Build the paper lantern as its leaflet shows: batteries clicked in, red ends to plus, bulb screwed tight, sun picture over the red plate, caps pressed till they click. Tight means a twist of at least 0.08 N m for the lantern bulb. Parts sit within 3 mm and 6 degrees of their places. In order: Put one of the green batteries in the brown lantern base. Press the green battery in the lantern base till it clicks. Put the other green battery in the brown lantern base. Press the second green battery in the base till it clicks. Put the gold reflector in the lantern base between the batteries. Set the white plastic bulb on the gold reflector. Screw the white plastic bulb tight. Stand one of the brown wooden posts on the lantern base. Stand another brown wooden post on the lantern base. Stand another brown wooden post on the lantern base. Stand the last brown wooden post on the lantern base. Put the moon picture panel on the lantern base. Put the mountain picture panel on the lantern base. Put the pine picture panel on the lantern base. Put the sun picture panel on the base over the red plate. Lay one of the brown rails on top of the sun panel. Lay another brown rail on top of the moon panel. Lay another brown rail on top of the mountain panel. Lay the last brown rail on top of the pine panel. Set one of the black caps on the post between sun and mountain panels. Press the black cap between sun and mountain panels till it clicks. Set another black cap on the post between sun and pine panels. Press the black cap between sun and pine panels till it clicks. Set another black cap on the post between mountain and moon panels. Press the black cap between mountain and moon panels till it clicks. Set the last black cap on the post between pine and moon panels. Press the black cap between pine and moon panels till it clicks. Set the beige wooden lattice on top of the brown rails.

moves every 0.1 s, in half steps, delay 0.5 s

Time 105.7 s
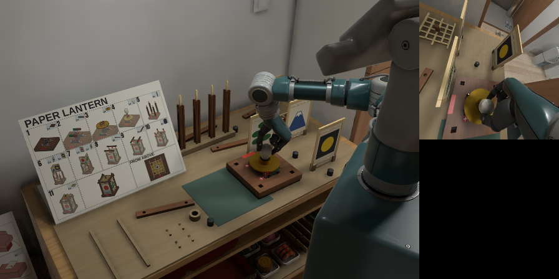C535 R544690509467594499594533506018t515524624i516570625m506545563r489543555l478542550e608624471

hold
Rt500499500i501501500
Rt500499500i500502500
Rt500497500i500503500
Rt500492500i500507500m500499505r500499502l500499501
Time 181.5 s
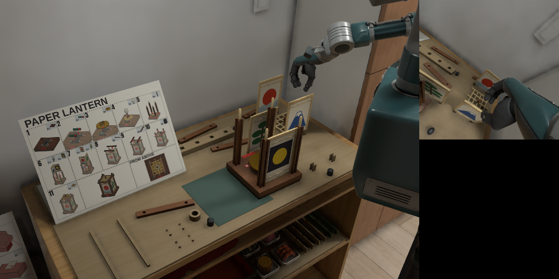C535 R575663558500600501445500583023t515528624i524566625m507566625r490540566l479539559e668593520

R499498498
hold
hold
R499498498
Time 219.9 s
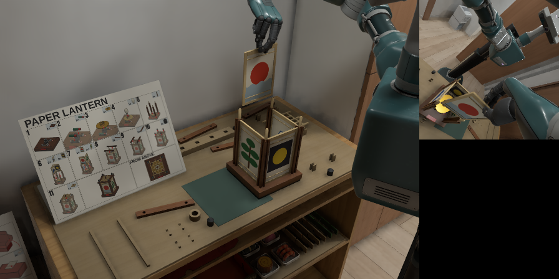C535 R535614522480596481555495417000t515538624i524553626m506553624r490542556l478541551e605586541

R507516502
R503522497499500503500
R501526496
R501528496
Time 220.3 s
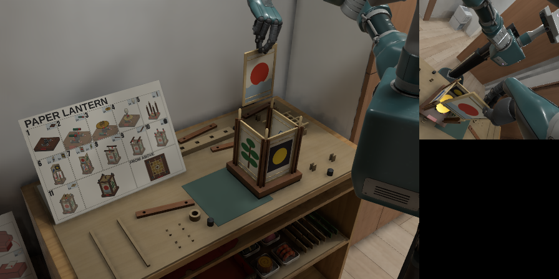C535 R535614522480596482555496417000t515538624i524553626m506553624r490542556l478541551e605586541

R501524497
R501518497
R501510496t502512496i498492496r500501500l500501499
hold
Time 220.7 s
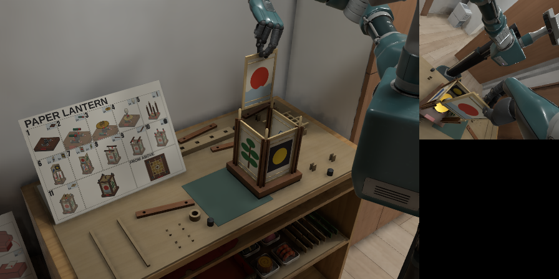C535 R536618522477595478555495417000t515538624i524553626m506553624r490542556l478541551e607589541

hold
R501498497
hold
hold
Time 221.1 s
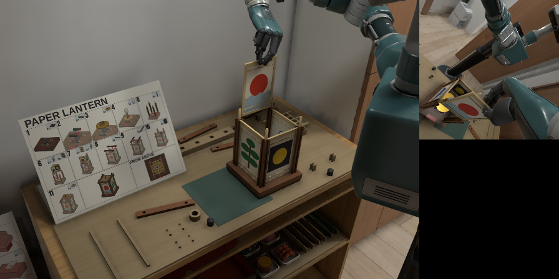C535 R536623522477595478555495417000t515538624i524553626m506553624r490542556l478541551e608591542

R501502497499502503500
R502506499497504505500
R504510499499504503500e511500501
R503510497
R501508496
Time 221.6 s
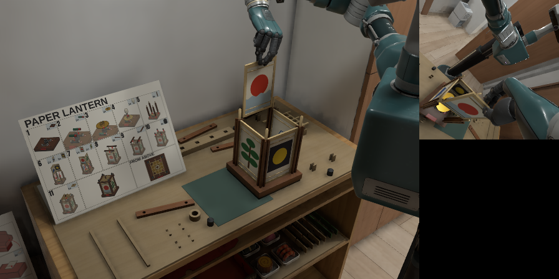C535 R536623522477595478555495417000t515537624i524552625m506553624r490543556l478542551e608591542

R499508496
R501508497
R501510497
R501510496
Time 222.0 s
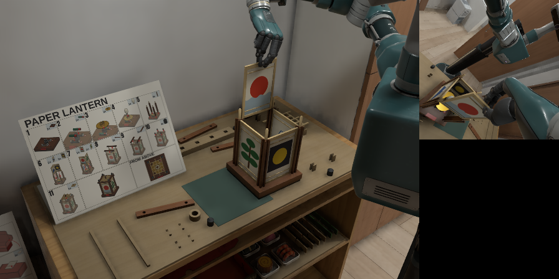C535 R536625523474594478553495416000t515537624i524552625m506553624r490543556l478542551e610592542

R501508496
hold
hold
hold
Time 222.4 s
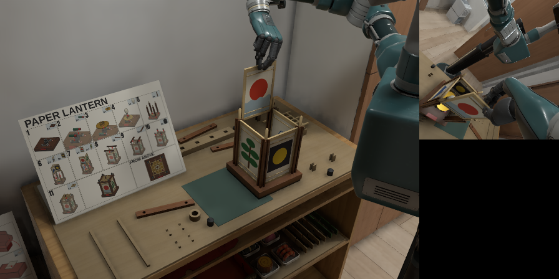C535 R536627523474594478553495416000t515537624i524552625m506553624r490543556l478542551e610592542

R501506497
R501514497
R501520496
R501524496
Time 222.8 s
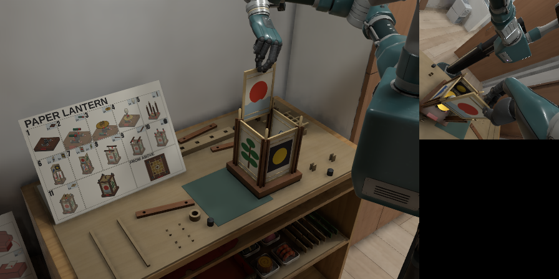C535 R536628523474594478553495416000t515537624i524552625m506553624r490543556l478542551e610593542

R501526497
R501526497
R501526496
R501526496
R501526496
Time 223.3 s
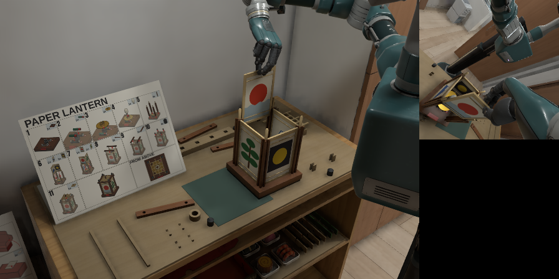C535 R536631523474594478553495416000t515537624i524552625m506553624r490543556l478542551e610594543

R501526497e500500500
R501526497e500500500
R501524496
R501526496
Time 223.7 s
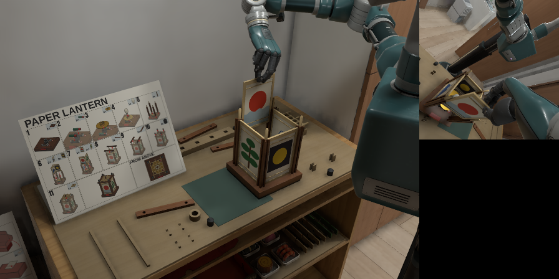C535 R536637523474594478553495416000t515537624i524552625m506553624r490543556l478542551e611596543

R501526497
R501526497
R501526497
R501526496i498493497m500493496
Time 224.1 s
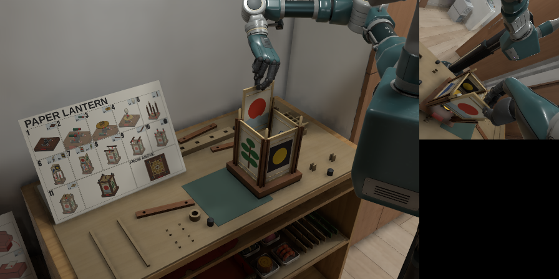C535 R536643523475594478554495416000t515537624i524552625m506553624r490543556l478542551e611597543

R499526496
R499526496
R501524497
R501520497
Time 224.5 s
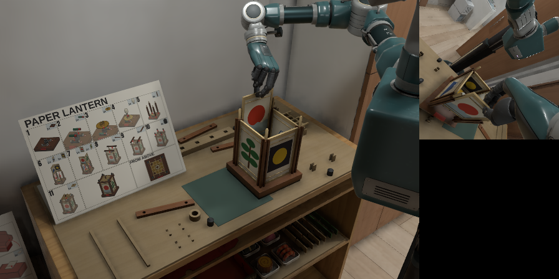C535 R536649522474594478554495416000t515537624i524552625m506553624r490543556l478542551e611599543

R501518497
hold
hold
R501498496
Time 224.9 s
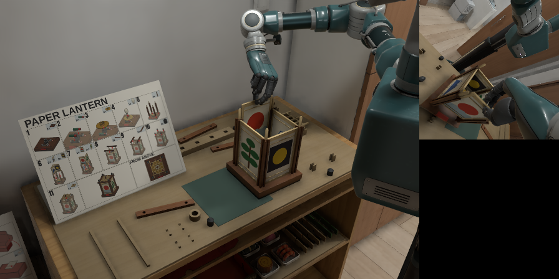C535 R536655522475594478554495416000t515537624i523552625m506553624r490543556l478542551e610601544

hold
R501500497
R501506497
R501512497
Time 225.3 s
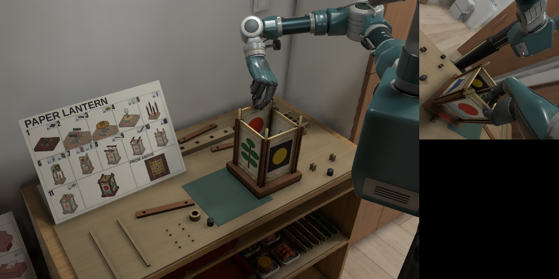C535 R536659522475594478554495416000t515537624i523552625m506553624r490543556l478542551e610602544

R501516496
R501518496
R501518496e494500500
R499516498
R499514498
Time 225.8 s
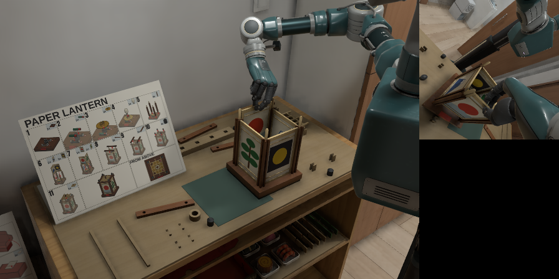C535 R536660522475594478554495416000t515537624i523552625m506553624r490543556l478542551e610603544

R501514497t503512496i499494498
R501508496
hold
hold
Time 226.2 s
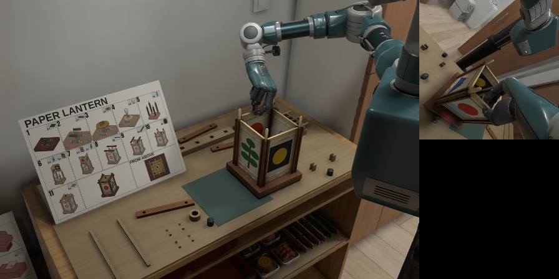C535 R535664522475594478554495416000t515537624i523552625m506553624r490543556l478542551e609603544

hold
Rt501506498i499497499m500497498
Rt501500500i499500500m500499500
Rt500499500i500501500m500501500
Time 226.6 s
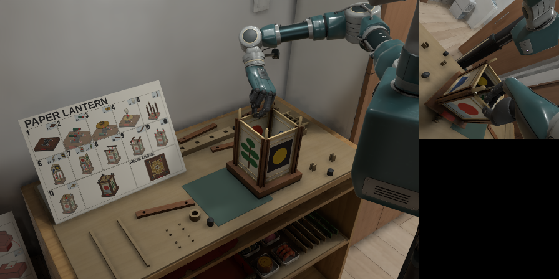C535 R535666522474594478554495416000t515537624i524553625m506553624r490543556l478542551e609604544

Rt500499500i500502500m500502500
Rt500498500i500502500m500502500
R501500497t500498500i500503500m500503500
Rt500492500i500511500m500510500r500498503l501498503
Rt500487500i500516500m500515501r500497504l500499503
Rt500490500r500498506l500499503
Rl501497504
Rm500502500l501498504
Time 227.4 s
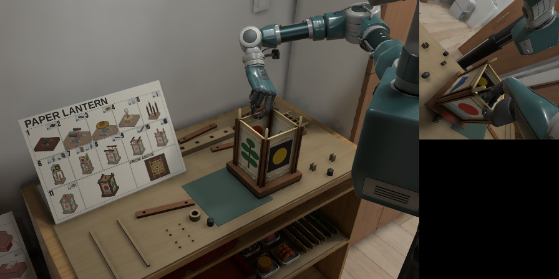C535 R535667522475594478554495416006t515535624i523555625m506555624r490543556l478542551e609604544

Rr500500502
R501486497r500500502l500500502
R501462497r500500502
R494442515504500499500r500500502l500500502
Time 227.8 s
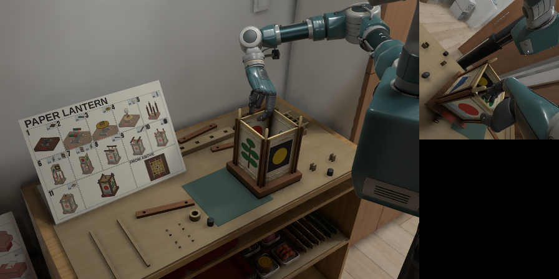C535 R536667522475594478554495416032t515523624i523570625m507570625r490540561l478541554e609604544

R486436545506504494500
R476456572509506489500e460476494
R469490591511508488500e439484493
R471534584512508485500
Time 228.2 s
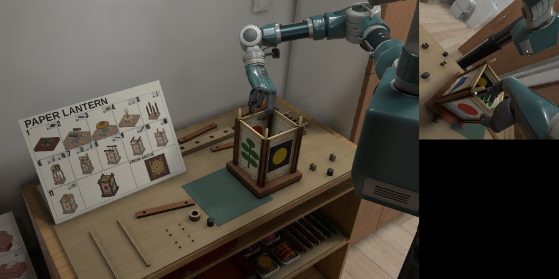C535 R536665522475594478554495416034t515522624i523571625m507571625r490540564l478539558e609604544

R479578558514510485500
R488606534514510485500
R494616521513508487500e453542491
R494618515513508487500e449544486
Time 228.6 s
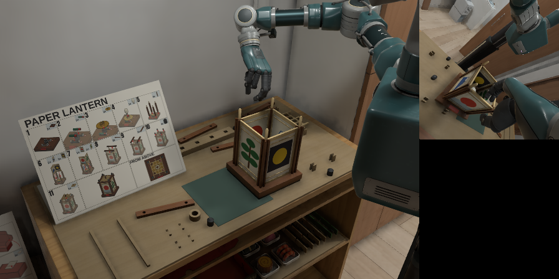C535 R532654534479596483551496414034t515522624i523571625m507571625r490540566l478539560e605600543

R494616513511508488500e444554483
R495608510509506489500e446558478
R496594508508506491500e454554475
R499572504506504494500
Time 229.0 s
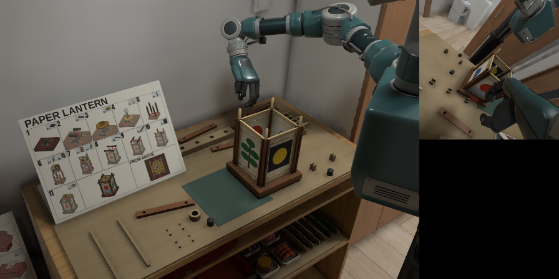C535 R528672547489599492544498410034t515522624i523571625m507571625r490540566l478539560e592604542

R501552502
R501530497
R501512497503500501500
R501500497
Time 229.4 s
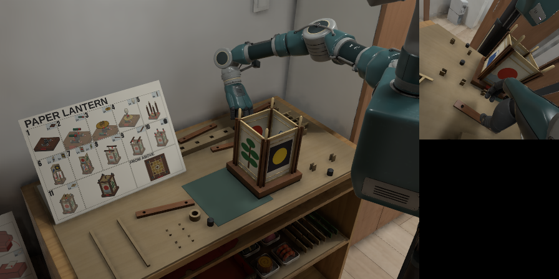C535 R527696550499600499539500408034t515522624i523571625m507571625r490540566l478539560e581615538

hold
hold
R501512497
R501524497
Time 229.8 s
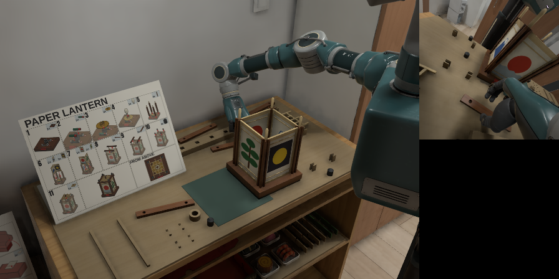C535 R527706551501600501538501408034t515522624i523571625m507571625r490540566l478539560e576622535

R501528497498502501500
R499520496
R501510496
hold
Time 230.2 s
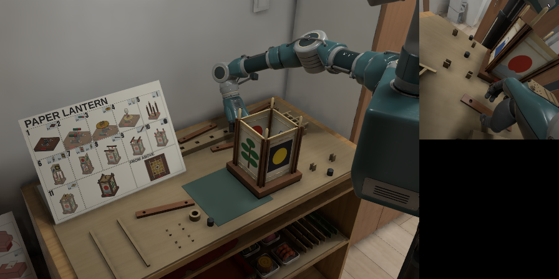C535 R527706552501600502538501408034t515522624i523571625m507571625r490540566l478539560e576622535

hold
hold
Rt500502500i500497500m500497500
Rt500504500i500495500m500495500
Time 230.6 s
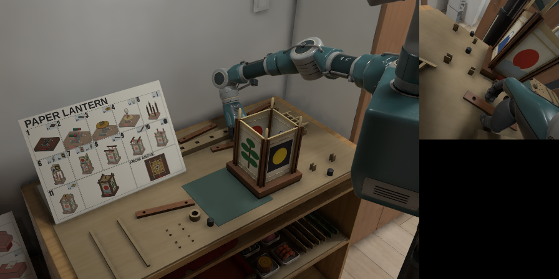C535 R527712552500600501537500407034t515522624i523571625m507571625r490540566l478539560e574627533

Ri500495500m500495500
Rt500503500i500495500m500495500
Rt500503500i500495500m500495500
Ri500495500m500495500
Rt500503500i500495500m500495500
Rt500503500i500495500m500495500
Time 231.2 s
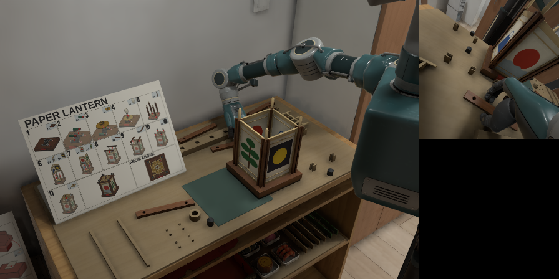C535 R527712552500600501537501407030t515524624i523569625m507568625r490540566l478539560e573627533

Rt500499500i500494500m500500499
Rt500505499i500498499m500498499
Rt501514496i499495497m499494497r500500498l501501498
Rt502523493i498492496m499490496r500500497
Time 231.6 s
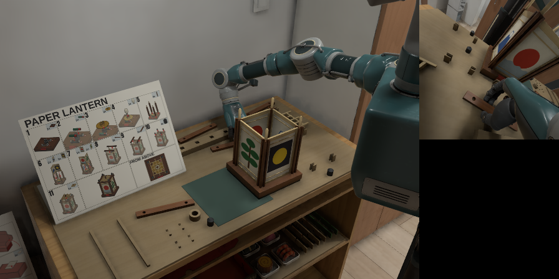C535 R527712552500600501537501407020t515528624i523562625m507562625r490540566l478539560e573627533

R501494497t502523492i498490496m499489495r500500497l501501497
R503474495t502522493i498489496r500500497
R504448492500498500500r500500497l501500498
R508418487501496502500r500500497l500500498e534442526
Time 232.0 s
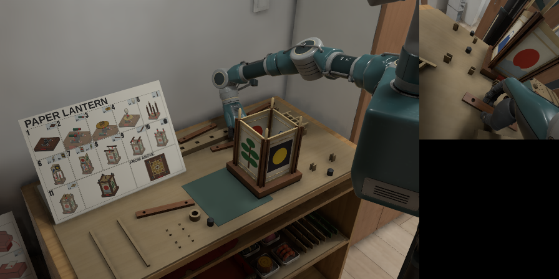C535 R527712552500600501537501407018t515527624i524558626m507560625r490540566l478539560e573627533

R512400479500494500500r500500497l500500498e538430525
R516390471500492500500e539432523
R514390468500492500500r500501497l500501498
R516390467500492500500
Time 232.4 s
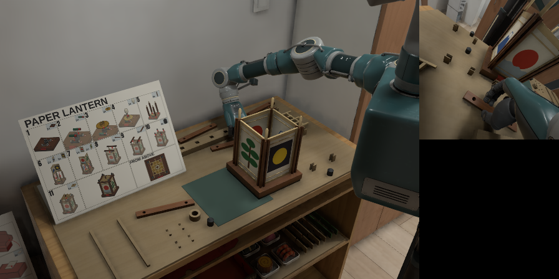C535 R527710551500600501537501407015t515530624i523559625m506559625r490540562l479540557e574626534

R519392464497492499500
R522392459497492499500r500501499l500501498e534452506
R523396454497492499500
R524400452500492500500
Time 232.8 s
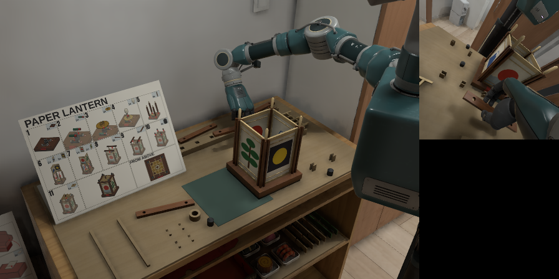C535 R529690548500600501542501409015t515530624i523559625m506559625r490540559l479540554e584611539

R525410449500492500500r500501499
R528440444497492499500e525478500
R528476444497494499500
R517508463
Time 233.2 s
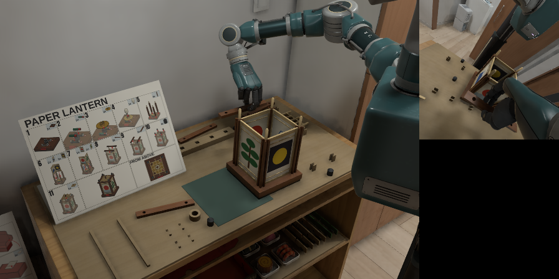C535 R533667540499600501547501412015t515530624i523559625m506559625r490541557l478541552e594600542

R508524485
R501520496
R501506497
hold
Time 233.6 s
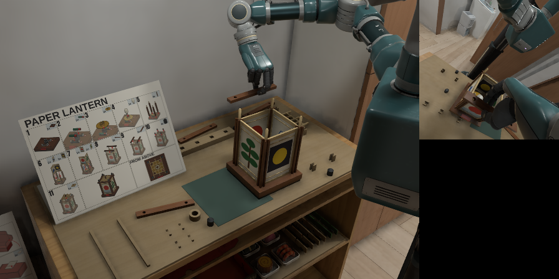C535 R538649529499600500552501415015t515530624i523559625m506559625r490542556l478542551e601594542

hold
R501500497499500503500
R501504497497500503500
hold
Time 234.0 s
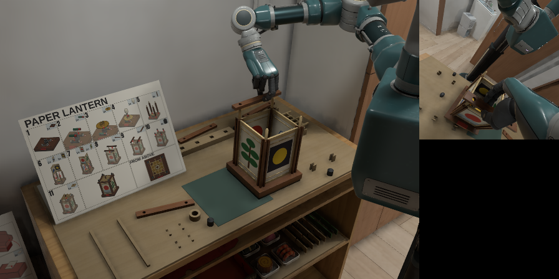C535 R540652525499600500553500415015t515530624i523559625m506559625r490542556l478542551e603595542

hold
hold
R501500497501502502500
R503504497
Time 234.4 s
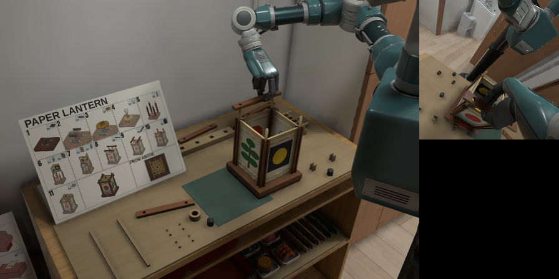C535 R540652525498600499553500415015t515530624i523559625m506559625r490542556l478542551e603595542

R503508497
R501510496
R499510496
R501508497
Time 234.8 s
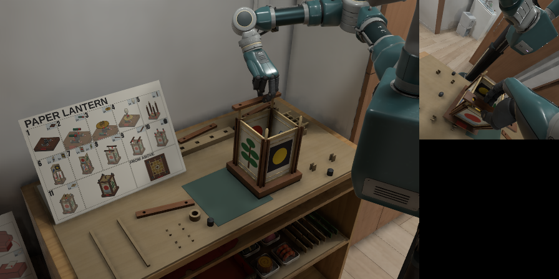C535 R540653525498600498553500415015t515530624i523559625m506559625r490542556l478542551e604595543

R501508497
R501510497
R501510496
R501508496
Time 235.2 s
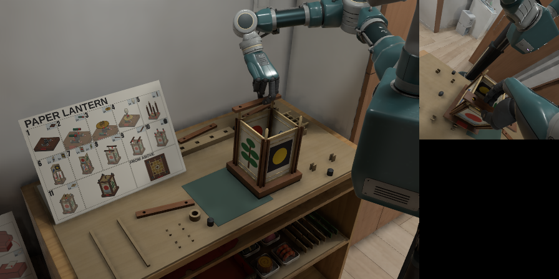C535 R540655525497600498552500415015t515530624i523559625m506559625r490542556l478542551e604596543

R501508497
R501510497
R501510497
R501508497
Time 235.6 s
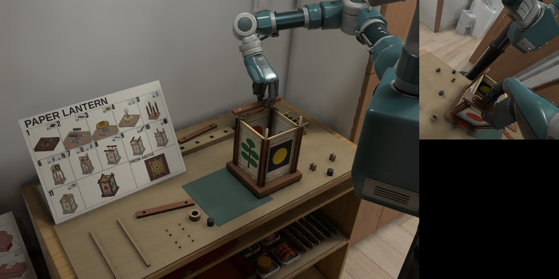C535 R540657525497600498552500415015t515530624i523559625m506559625r490542556l478542551e604597543

R501508497e500498500
R501510496e500500500
R501510496e500502500
R501508497e500502500
